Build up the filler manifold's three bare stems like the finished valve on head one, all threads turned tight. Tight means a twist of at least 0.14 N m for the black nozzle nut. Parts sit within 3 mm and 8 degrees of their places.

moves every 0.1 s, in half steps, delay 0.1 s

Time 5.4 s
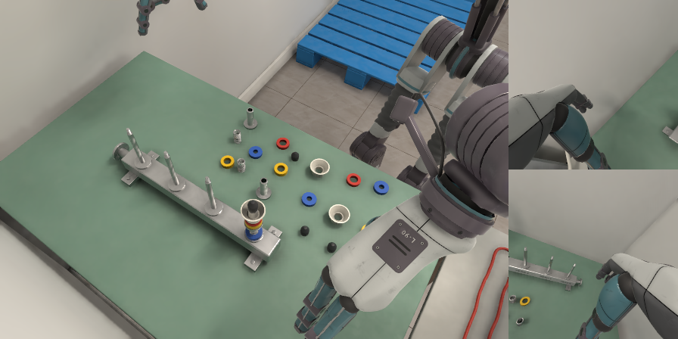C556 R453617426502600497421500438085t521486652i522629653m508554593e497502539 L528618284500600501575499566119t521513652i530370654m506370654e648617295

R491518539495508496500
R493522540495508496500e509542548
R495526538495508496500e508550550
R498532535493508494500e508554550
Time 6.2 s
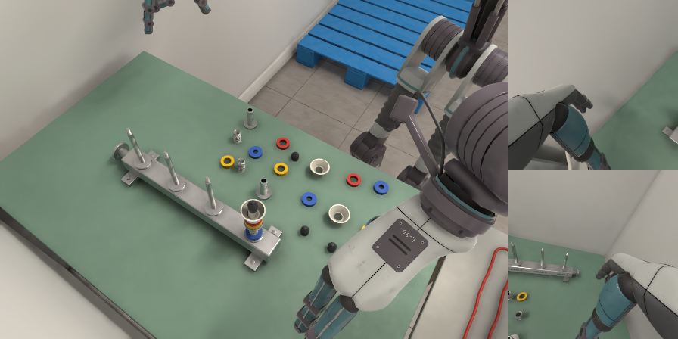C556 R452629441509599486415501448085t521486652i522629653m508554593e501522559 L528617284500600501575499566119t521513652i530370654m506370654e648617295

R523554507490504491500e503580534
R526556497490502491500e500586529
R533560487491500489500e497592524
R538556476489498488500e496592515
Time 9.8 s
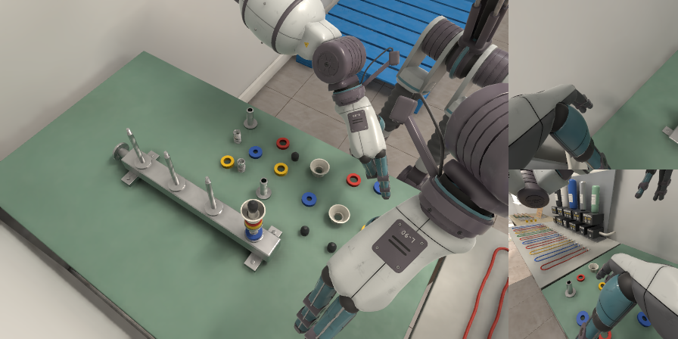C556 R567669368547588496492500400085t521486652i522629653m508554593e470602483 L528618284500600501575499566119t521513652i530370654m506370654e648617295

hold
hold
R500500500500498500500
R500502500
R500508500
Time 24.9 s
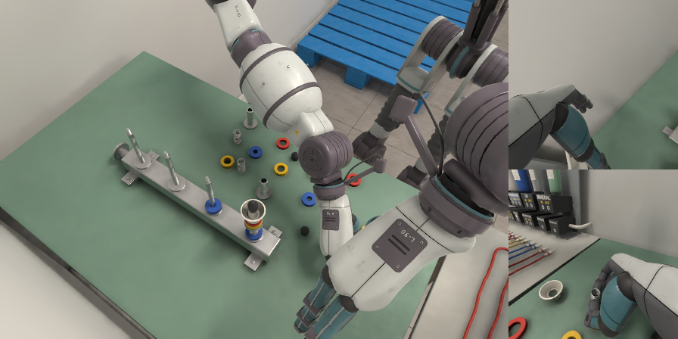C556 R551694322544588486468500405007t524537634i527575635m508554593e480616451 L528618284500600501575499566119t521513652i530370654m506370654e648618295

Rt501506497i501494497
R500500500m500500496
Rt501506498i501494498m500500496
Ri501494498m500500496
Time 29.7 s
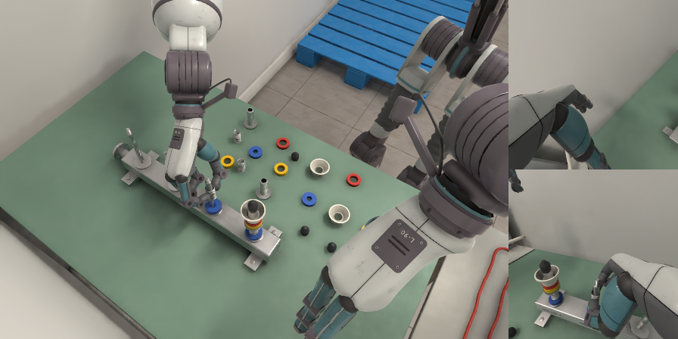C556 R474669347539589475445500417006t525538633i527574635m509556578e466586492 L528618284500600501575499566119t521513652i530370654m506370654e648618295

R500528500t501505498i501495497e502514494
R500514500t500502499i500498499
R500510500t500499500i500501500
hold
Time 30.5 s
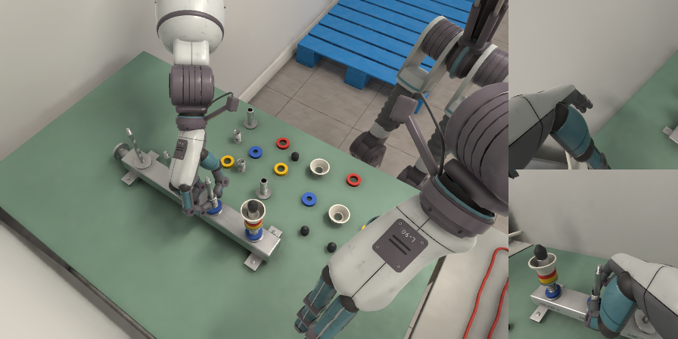C556 R474677347539589474445500417009t525537633i527575635m509556578e466590491 L528617284500600501575499566119t521513652i530370654m506370654e648618295

Rt500492501i499510500m500498509
R499498502t500501500i500502500m500498509
R494486505t499500500i500502501m500500509
R489468509t499497499i499504500
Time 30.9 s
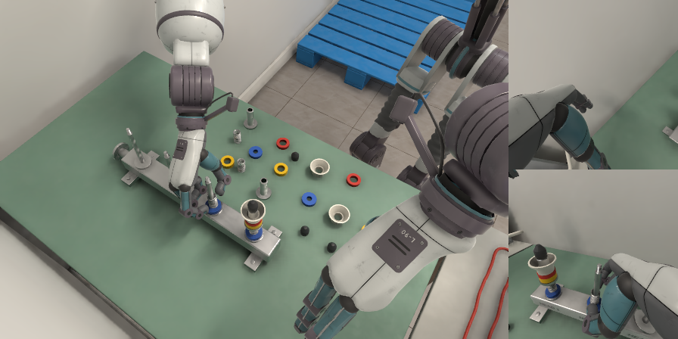C556 R474677347539589474445500417019t525530634i526584635m509554586e466590491 L528617284500600501575499566119t521513652i530370654m506370654e648618295

R483444516500504500500t500492500i499509500m500500504
R481426522501506498500m500500502e498462537
R486420527500508500500t500497500e498460541
R498424527500510500500e500466542
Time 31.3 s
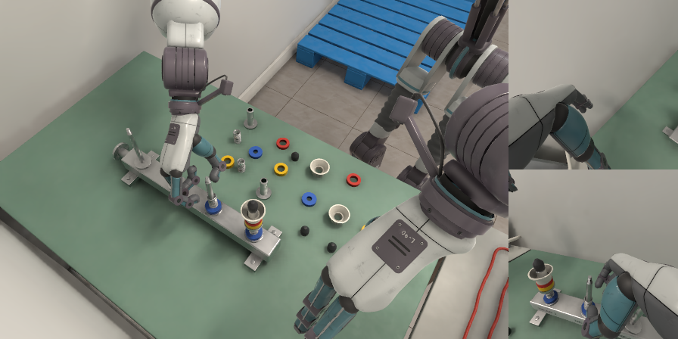C556 R471667350538588473442500418027t524525634i525591635m509554592e466584496 L528618284500600501575499566119t521513652i530370654m506370654e648618295

R513442527500510500500e503478540
R524450524500510500500
R541466523500510500500
R556480523501510498500
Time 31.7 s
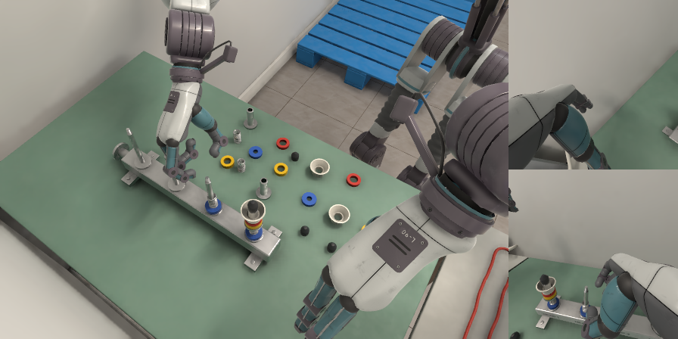C556 R473653356536588470436500423028t524525633i525592635m509554593e466579505 L528617284500600501575499566119t521513652i530370654m506370654e648618295

R572498519501512498500
R581510515500514500500
R590524514500516500500e506536495
R595532511500518500500e506542485
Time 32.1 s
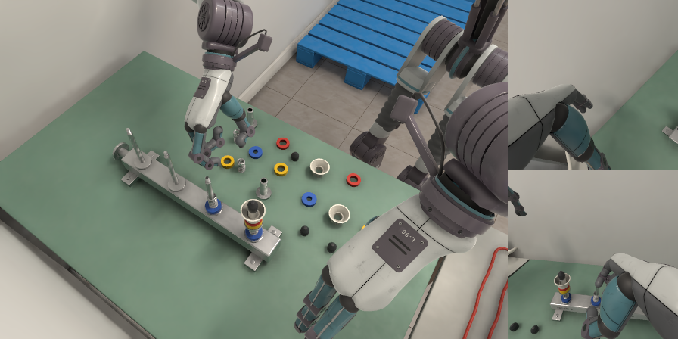C556 R485651360534588467430500428028t524525633i525592635m509554593e468583509 L528617284500600501575499566119t521513652i530370654m506370654e648618295

R597540510500518500500e507554477
R595546511500520500500e509564469
R588558511501518498500e512572466
R581560509500516500500e515572463
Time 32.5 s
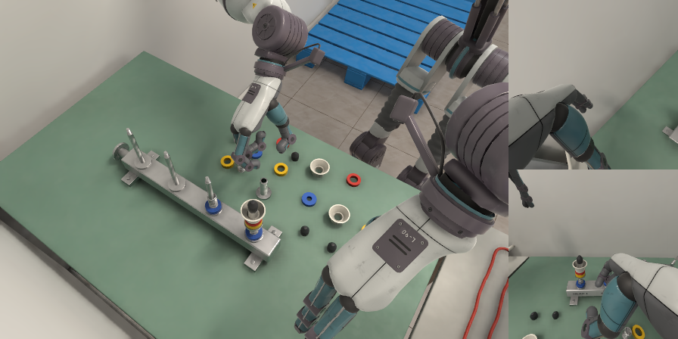C556 R507659363528588462420500440028t524525633i525592635m509554593e469595505 L528618284500600501575499566119t521513652i530370654m506370654e648618295

R569570508502516501500e519572464
R558576507500516500500e524572467
R543580504500514500500e526566474
R530582505500510500500e525560480
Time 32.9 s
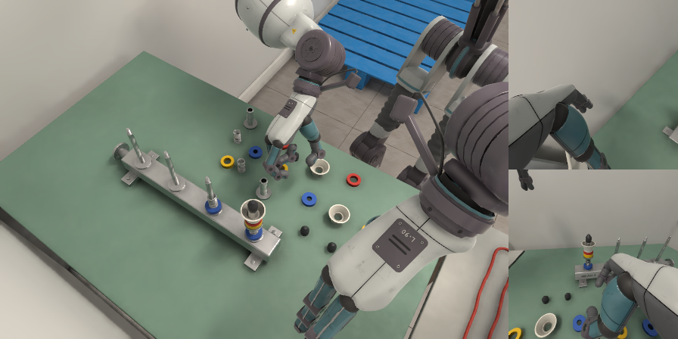C556 R522673364523588459413500451028t524525633i525592635m509554593e473610498 L528617284500600501575499566119t521513652i530370654m506370654e648617295

R516566503500506500500e520544489
R508550502500504500500e514530494
R502526501e509514498
hold
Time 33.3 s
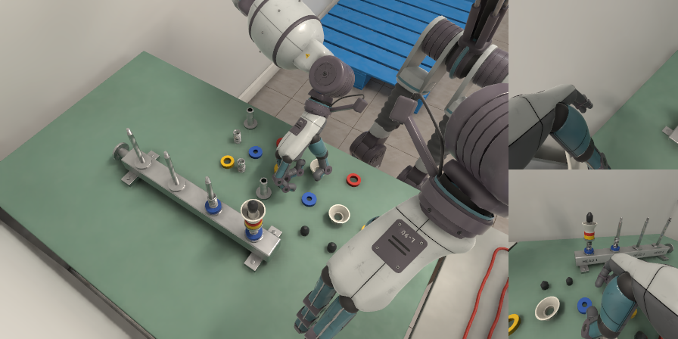C556 R526688365521588458410500456028t524525633i525592635m509554593e478620495 L528617284500600501575499566119t521513652i530370654m506370654e648618295

hold
hold
R505504491
R510510480t500502500i500498500
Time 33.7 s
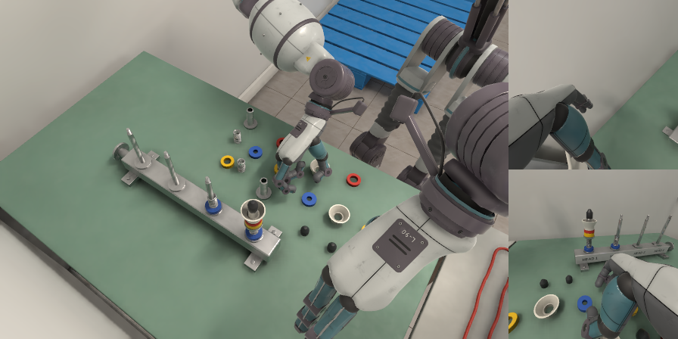C556 R526689365521588458410500456028t524525633i525592635m509554593e478621495 L528617284500600501575499566119t521513652i530370654m506370654e648617295

R512522474t500505500i500495500
R511532476
R506534485t500504500i500495500e508516479
R502528494t500503500i500495500
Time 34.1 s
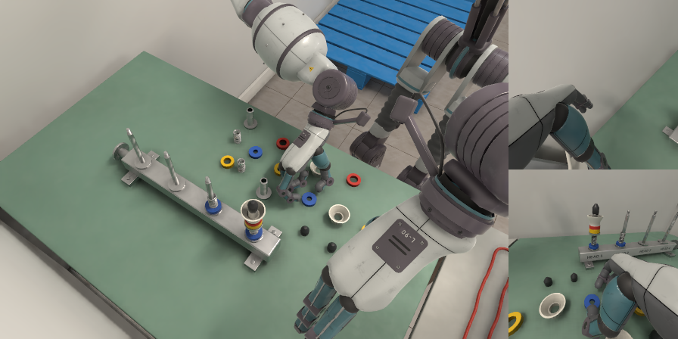C556 R529694360521588458410500456022t524528633i525588635m509554593e480625490 L528618284500600501575499566119t521513652i530370654m506370654e648617295

R500514500i501495500
R502504501t500502500i501495500
Ri500499500
Rt500500499i500498499m500500499
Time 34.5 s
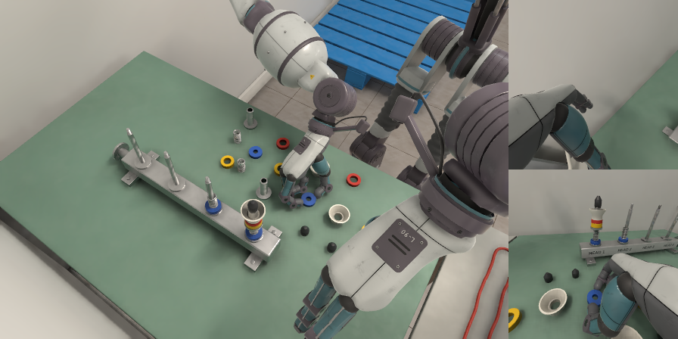C556 R529697360521588458410500456017t524531634i526583635m509554593e481626489 L528617284500600501575499566119t521513652i530370654m506370654e648617295

R500502500t501503498i501497498m500500496
Rt501504498i501495498
Rm500500496
Rt500505499i501493498m500500496
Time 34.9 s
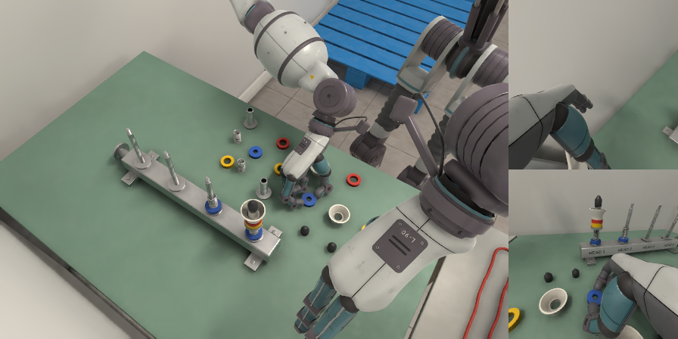C556 R529697360521588458410500456016t525532633i526582635m509554589e481626489 L528618284500600501575499566119t521513652i530370654m506370654e648618295

R500496500t500506499m500500496
R498482501t500506498i501492498m500500496
R491464502m500500496
R474444503e480460511
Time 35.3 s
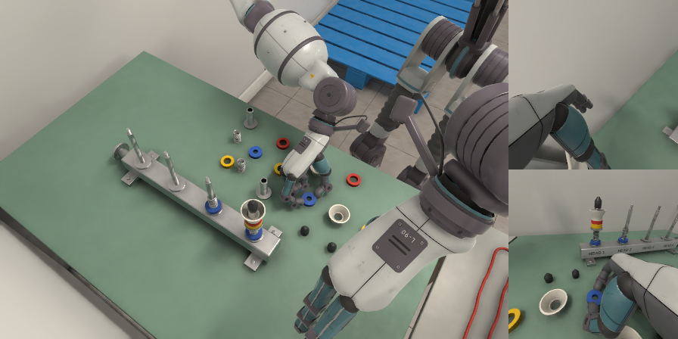C556 R529696360521588458410500456015t525532634i526582635m509555585e480626490 L528618284500600501575499566119t521513652i530370654m506370654e648618295

R455428504502498501500m500500496e472442519
R436422506502496501500m500501497e470432533
R424428509500494500500t500504498i501494498e471430542
R416432509t500503498i501495498m500501499e474428547
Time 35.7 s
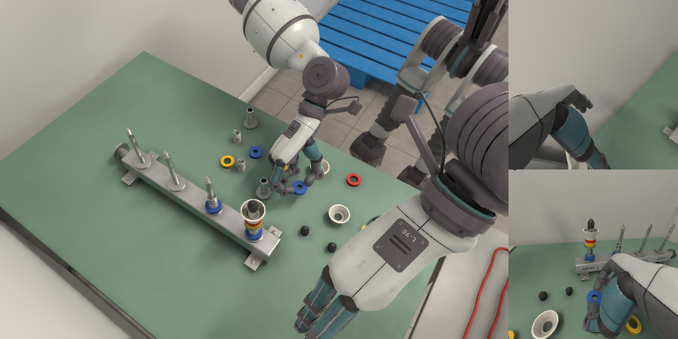C556 R520682361521589459411500455015t525533634i526582636m509555580e475615494 L528617284500600501575499566119t521513652i530370654m506370654e648617296

R412436510501496498500t500502498i501496498
R407440510501494498500i500496498m500500501
R407444512500494500500t500502499
R403446511500496500500m500500502e492440541
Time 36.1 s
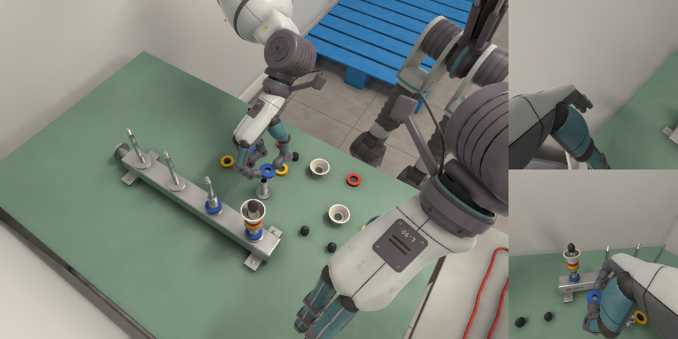C556 R501668363523588459413501451016t525533633i526582636m509556579e471600504 L528617284500600501575499566119t521513652i530370654m506370654e648617295

R404450509500496500500e494442536
R401454511500496500500e496448534
R400458513500496500500m500499501e497454530
R399462512500494500500e499460525
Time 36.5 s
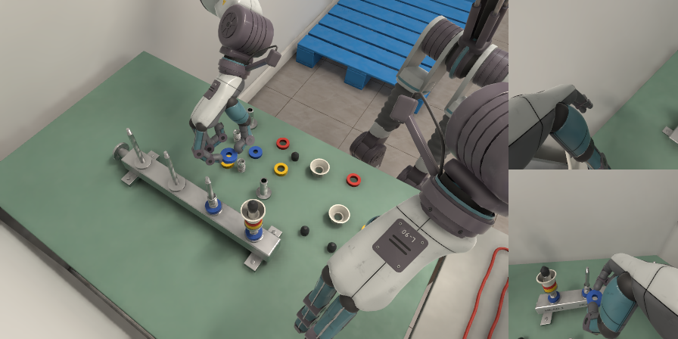C556 R483659364524588460414500449016t525533634i526582635m509556581e470588512 L528617284500600501575499566119t521513652i530370654m506370654e648617296

R397468511e499464518
R399474512500496500500
R405486512t500503498i501495498m500501499
R425492507t500504498i501494498m500501498
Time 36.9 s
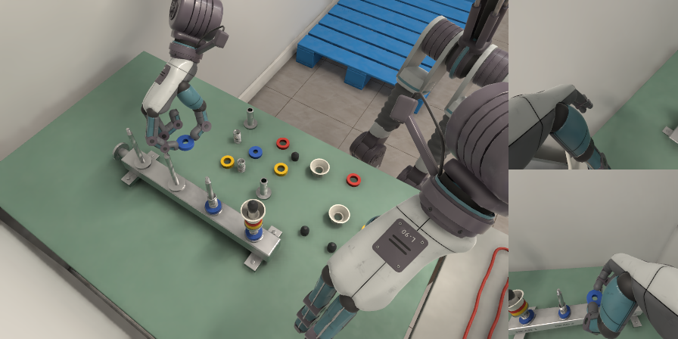C556 R459651367526588461416501445015t525533634i526582635m509555582e469580516 L528618284500600501575499566119t521513652i530370654m506370654e648618295

R448498506499500502500
R476500503t500505497i501493497m500500498
R494498500t500503498i501495498
Rt499502499i500496499
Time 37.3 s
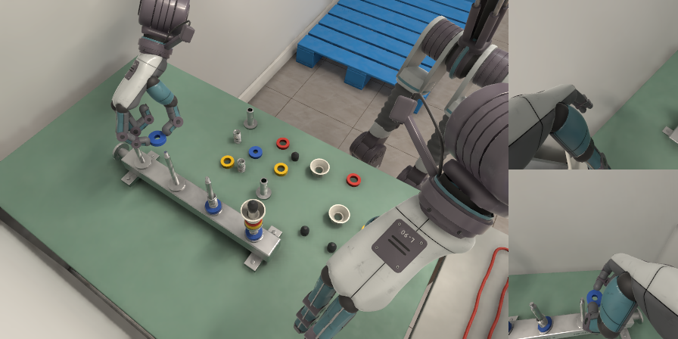C556 R447650369526588461417500445016t525533634i526582635m509556580e469579517 L528618284500600501575499566119t521513652i530370654m506370654e648618295

Rm500500501
Rm500500502
Ri501496498
R504502495
